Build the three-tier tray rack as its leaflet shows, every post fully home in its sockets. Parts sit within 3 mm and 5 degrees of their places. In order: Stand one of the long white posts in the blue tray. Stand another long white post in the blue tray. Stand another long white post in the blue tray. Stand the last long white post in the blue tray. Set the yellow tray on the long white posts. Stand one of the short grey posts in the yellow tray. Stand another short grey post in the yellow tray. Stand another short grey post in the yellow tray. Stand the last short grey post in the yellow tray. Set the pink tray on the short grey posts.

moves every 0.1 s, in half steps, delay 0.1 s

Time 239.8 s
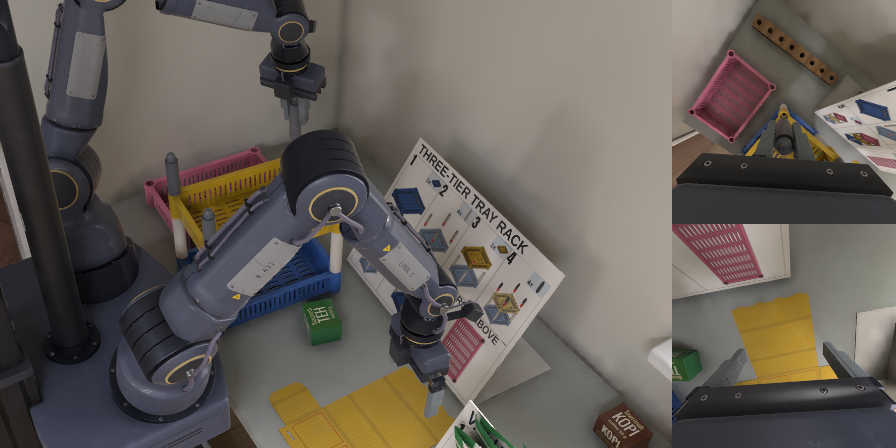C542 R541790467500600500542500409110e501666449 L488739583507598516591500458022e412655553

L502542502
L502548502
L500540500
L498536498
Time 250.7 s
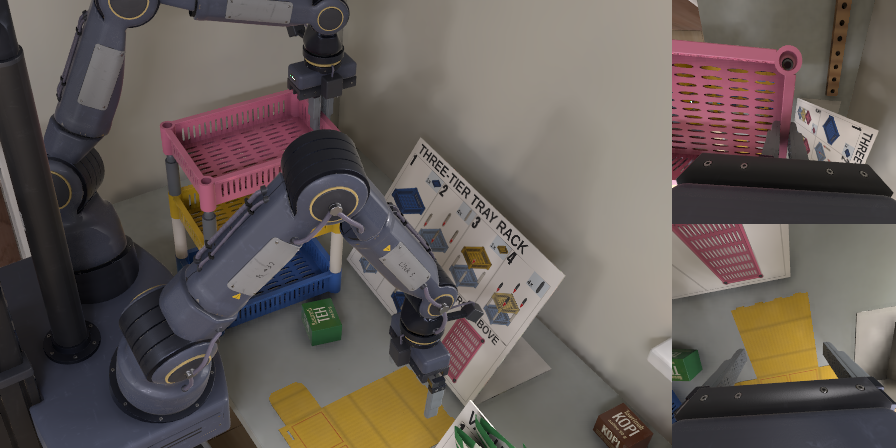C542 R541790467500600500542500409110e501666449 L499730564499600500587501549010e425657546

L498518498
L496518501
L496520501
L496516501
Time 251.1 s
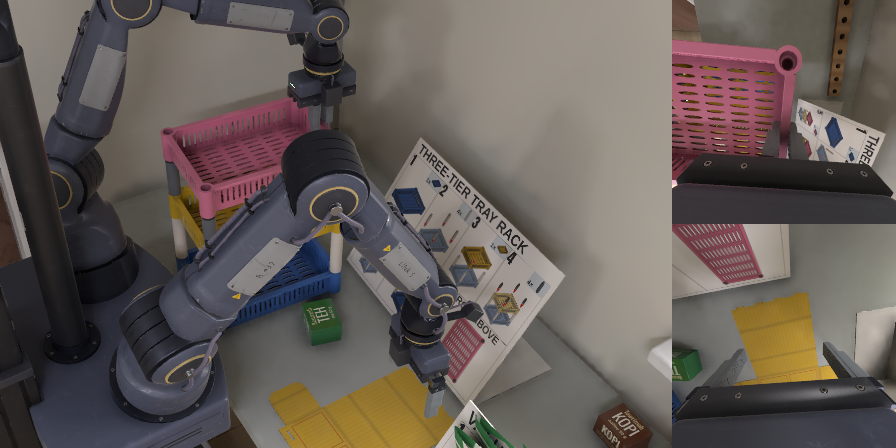C542 R541790467500600500542500409110e501666449 L499735564499600500587501549010e426657546

hold
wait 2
L498504500500500500530
hold
hold
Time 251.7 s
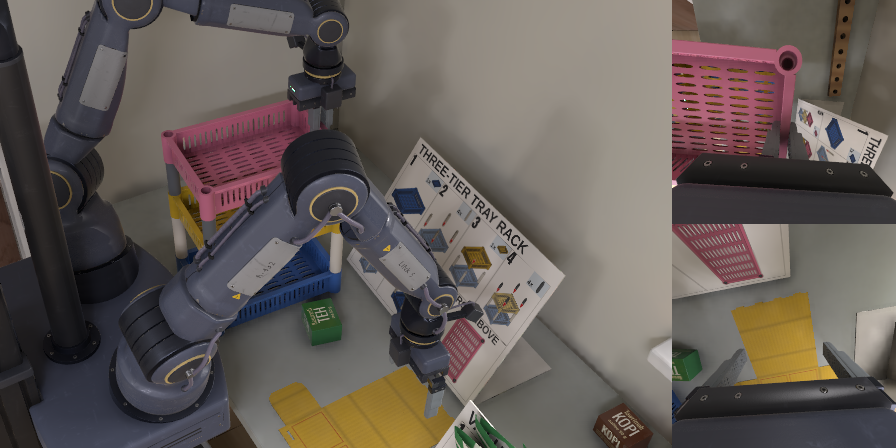C542 R541790467500600500542500409110e501666449 L499735563499600500587501549010e426657546

hold
hold
L496498499
hold
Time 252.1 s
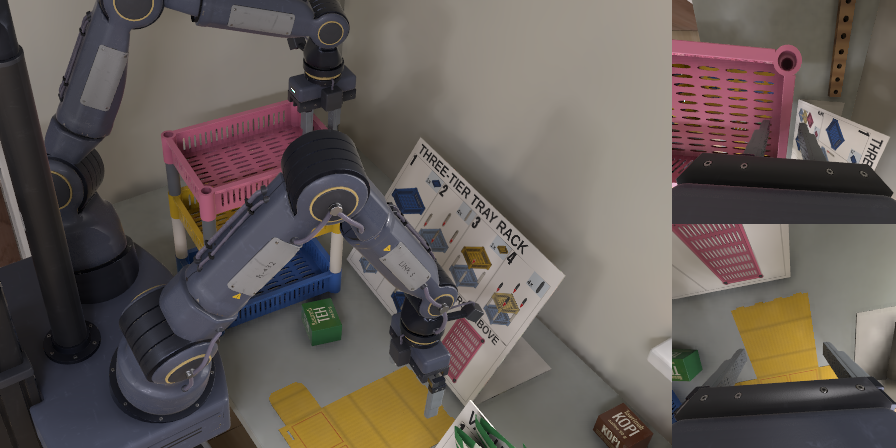C542 R541790467500600500542500409110e501666449 L499736563499600499587501549040e426658546

hold
hold
L498474500
L498448502500500500520
L491424511
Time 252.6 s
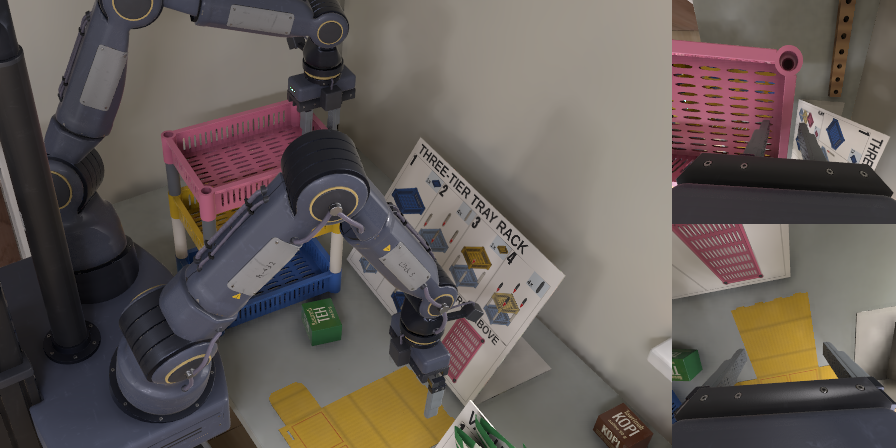C542 R541790467500600500542500409110e501666449 L499732564499600499587501549040e425657546

L487418522500500500540
L481414537500500500540
L476418546500500500540
L473420552500500500540
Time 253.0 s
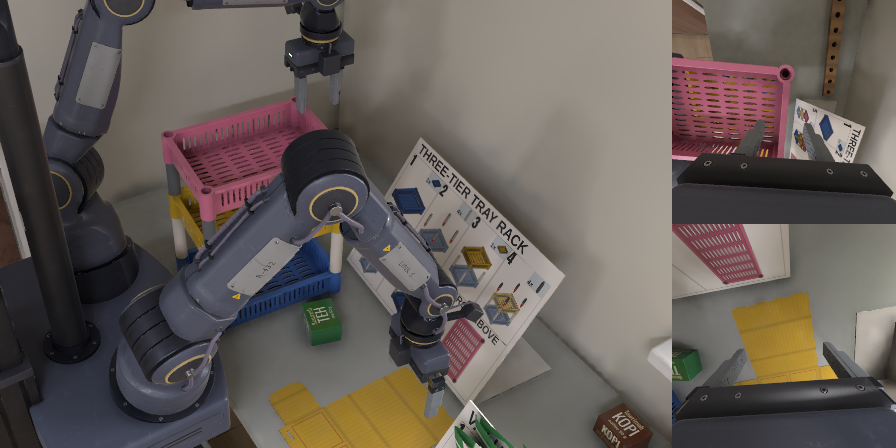C542 R541790467500600500542500409110e501666449 L496714570499600499587501549076e422656547

L472426550500500500534
L477436541
L482454529
L490476514
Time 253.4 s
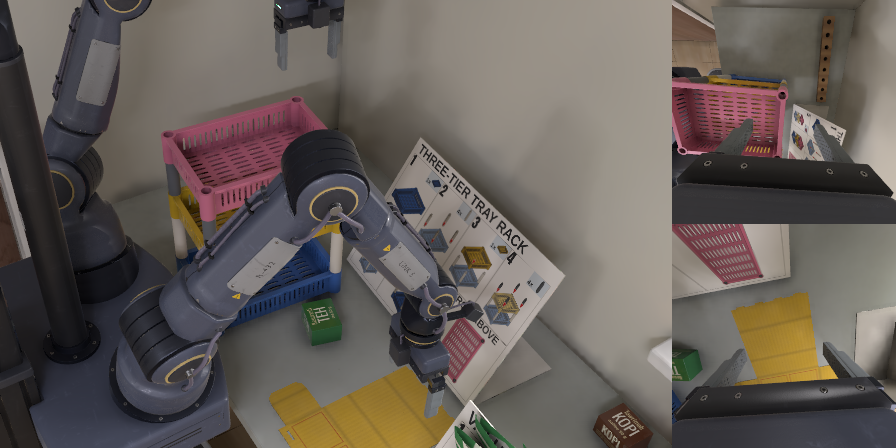C542 R541790467500600500542500409110e501666449 L492702578499600499587501549101e421657550

hold
L498498500
hold
hold
